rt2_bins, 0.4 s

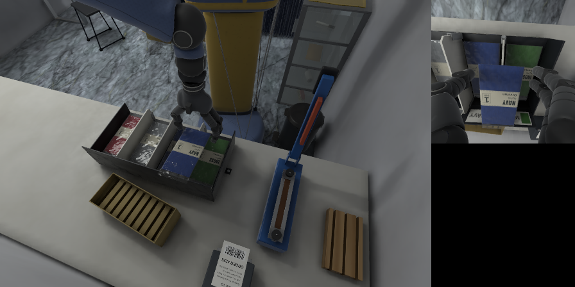R 644 -93 137, 11 -4 -99, 25 97 -1, 114, tips 0 -69 177, 15 67 178, -15 67 178. Base. Camera 1087 40 756, -53 -9 -84, -9 100 -5

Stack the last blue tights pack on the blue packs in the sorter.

0 128 127 123 128 128 128 63 128 128 128 128 128 128 128 128 128 128 128 128
